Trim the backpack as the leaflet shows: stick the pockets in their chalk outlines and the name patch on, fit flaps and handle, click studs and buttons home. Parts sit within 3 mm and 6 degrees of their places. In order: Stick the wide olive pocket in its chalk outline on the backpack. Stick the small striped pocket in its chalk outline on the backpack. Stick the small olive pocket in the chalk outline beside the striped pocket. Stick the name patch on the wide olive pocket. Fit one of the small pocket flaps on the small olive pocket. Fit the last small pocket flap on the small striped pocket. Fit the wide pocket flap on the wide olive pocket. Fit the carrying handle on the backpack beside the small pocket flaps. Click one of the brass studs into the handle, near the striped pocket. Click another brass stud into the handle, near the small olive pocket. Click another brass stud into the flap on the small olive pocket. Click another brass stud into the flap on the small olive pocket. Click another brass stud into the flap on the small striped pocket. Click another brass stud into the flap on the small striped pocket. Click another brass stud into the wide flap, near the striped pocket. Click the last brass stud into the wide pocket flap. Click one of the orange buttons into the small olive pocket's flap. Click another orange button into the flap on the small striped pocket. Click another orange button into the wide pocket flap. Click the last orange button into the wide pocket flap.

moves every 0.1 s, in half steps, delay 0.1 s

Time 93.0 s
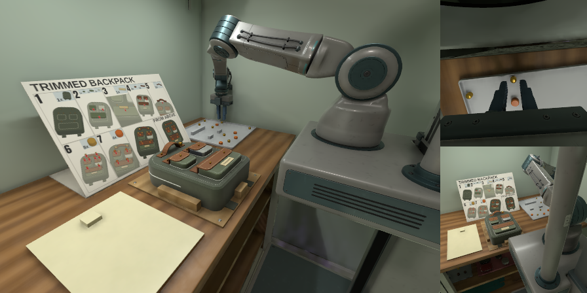C523 R501575511504600506587500450021e502486425

R502514501
R501506502
R501502502
R500500500500500500479
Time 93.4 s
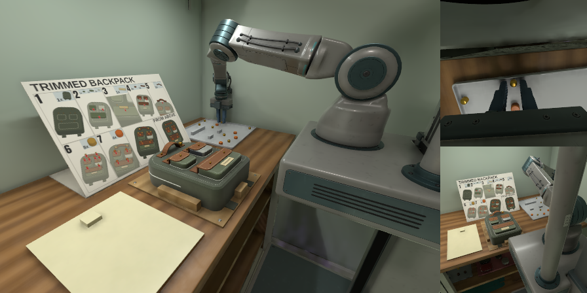C523 R501578511504600506587500450021e502487426

hold
hold
hold
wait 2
R500482500
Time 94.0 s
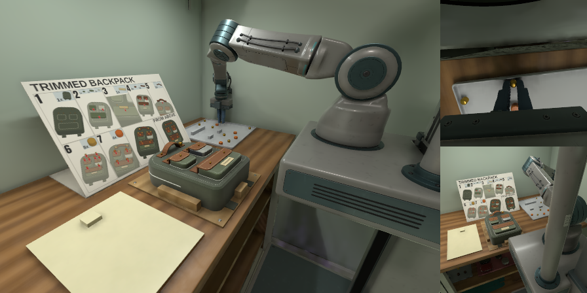C523 R501578511504600506587500450011e502487426

R499464498
R494452479
R487450454e481460452
R475458425e472456429
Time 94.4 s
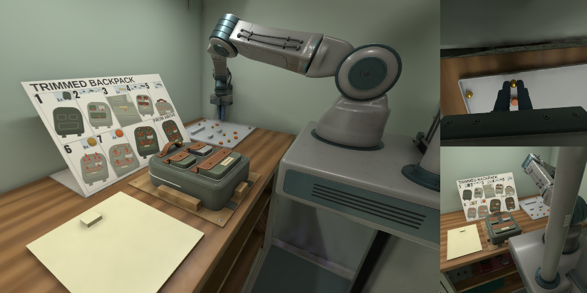C523 R500571509503600506587500450011e501480420

R470470407e469456415
R468476398e471458410
R468480398e478460408
R466480398e484462407
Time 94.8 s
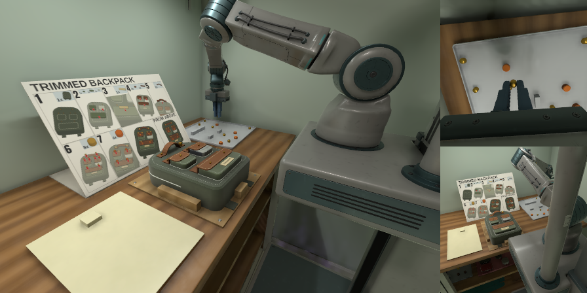C523 R494564489503600507587500450011e495471402

R466480398e488466409
R467480396e493468408
R469480396e499470408
R468480398e505472409
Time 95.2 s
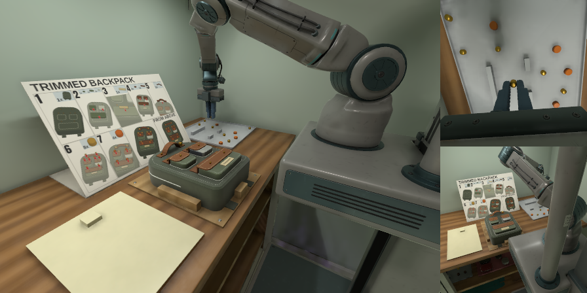C523 R487560468503600507587500450011e493463382

R468480400e509474411
R466480398e512476412
R466480398e517480411
R468480398e520482414
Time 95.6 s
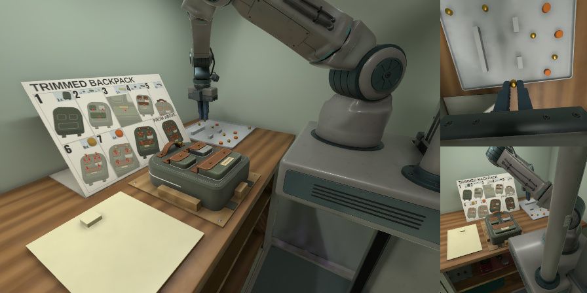C523 R480556446503600507587500450011e496458362

R468482398e524484415
R468482398e527486418
R466484398e530490421
R467488396e532494424
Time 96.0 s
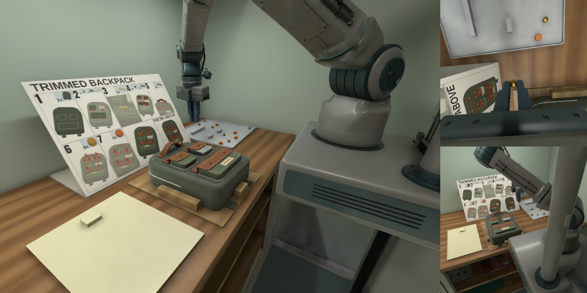C523 R473552425503600506587500450011e502455345

R467490396e531498426
R467492396e532500430
R466494398e532504437
R466496398e533506439
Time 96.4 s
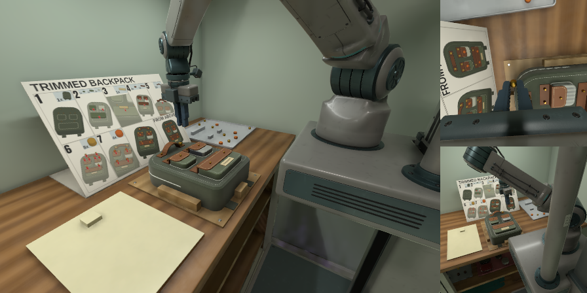C523 R465550403504600506587500450011e509455330

R468496398e532508443
R470502401e528512448
R471510410e522516456
R481522440
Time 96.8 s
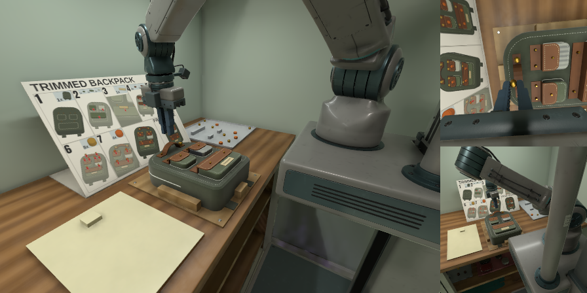C523 R459550382504600507586500450011e514458319

R490528470
R497520491
hold
hold
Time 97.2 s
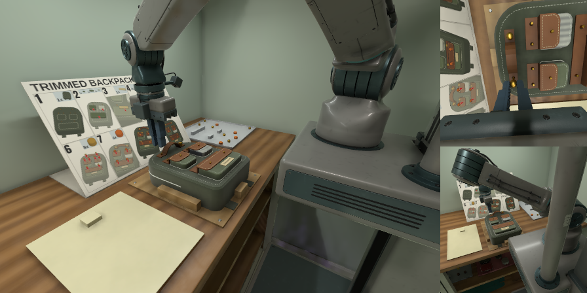C523 R456554375504600506586500450011e514460317

hold
R502512501
R502522501
R500526500
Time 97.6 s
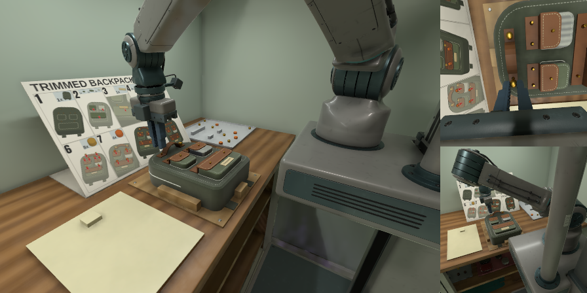C523 R457556375504600506587500450011e514461317

R500522500
R500518500
R500512500
R499506502
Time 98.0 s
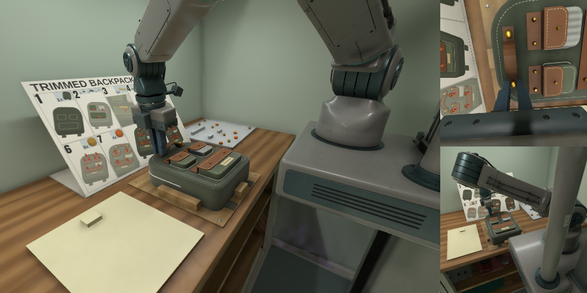C523 R456560375504600506587500450011e512463317

hold
hold
R500504500500500500510
R500504500500500500507
hold
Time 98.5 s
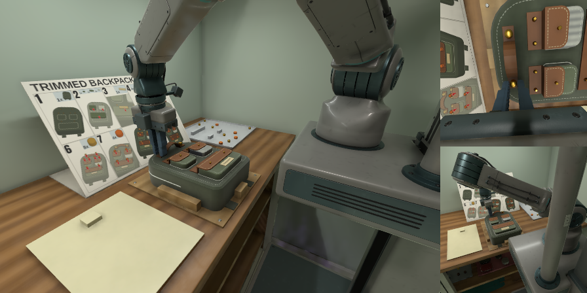C523 R456561375504600506587500450021e512463317

R501498502
R502492501
R500482500495500503500
R500480500493500504500
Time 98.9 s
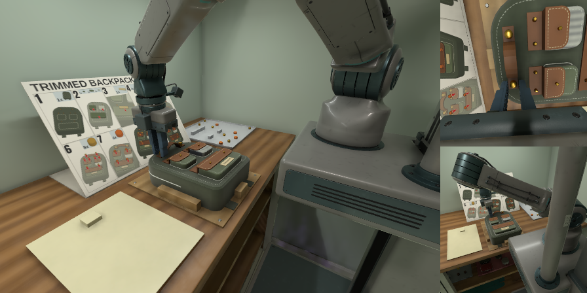C523 R457560375503600506587500450018e513462318

R499488502490500505500
Re500494508
hold
hold
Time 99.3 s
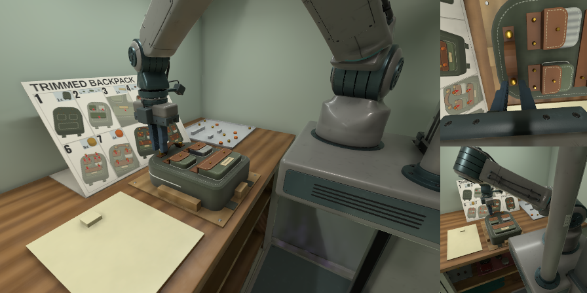C523 R456558375501600501587500450018e513459320

hold
R500500500499500502482
hold
hold
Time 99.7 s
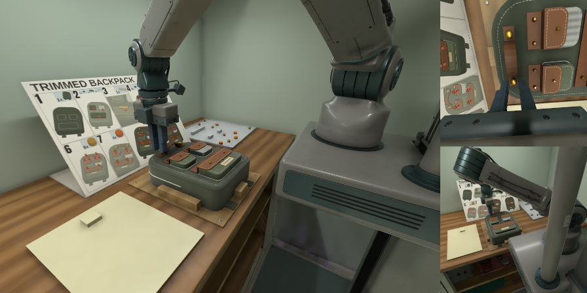C523 R456558375500600500587500450000e513459320

hold
R502502501
R502508501
R500514500
R499516502
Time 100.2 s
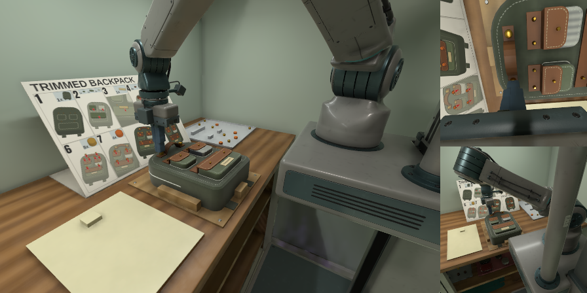C523 R456558375500600500587501450000e513459320

R500518500
R500518500
R500518500499500498500
hold
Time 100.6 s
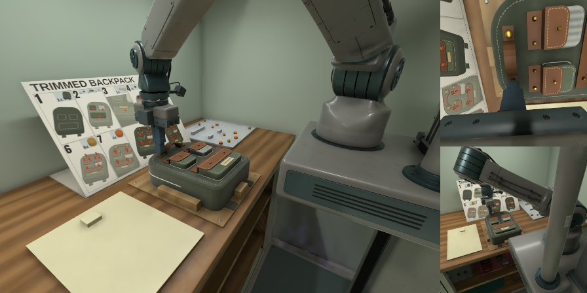C523 R457559375499600501587501450000e512460320

hold
R500496500
R501472502500498500500e511486497
R510446516500490500500e517468505
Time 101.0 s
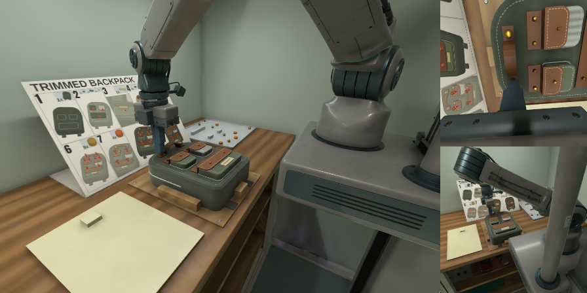C523 R456558375501600500587500450000e513458320

R525438533500478500500e518454518
R542460561500468500500e510452535
R556488582500460500500e500458548
R566504591500456500500e493462558
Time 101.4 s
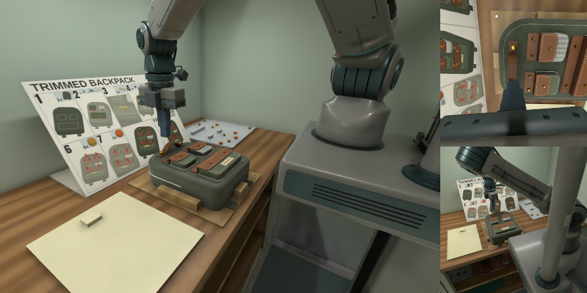C523 R463548384500600500594500466000e515449327

R566508593500456500521e488466565
R566512593500456500500e487470571
R566514593500456500500e485474575
R566518591501456498500
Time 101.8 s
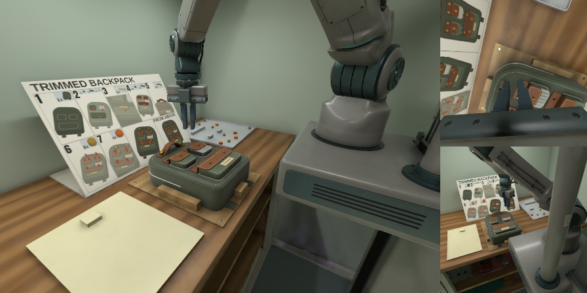C523 R477550404500600500600500498021e513442342

R564522591501456498500
R563530588500456500500
R563534588500456500500e482498593
R563538588500456500500e480508592
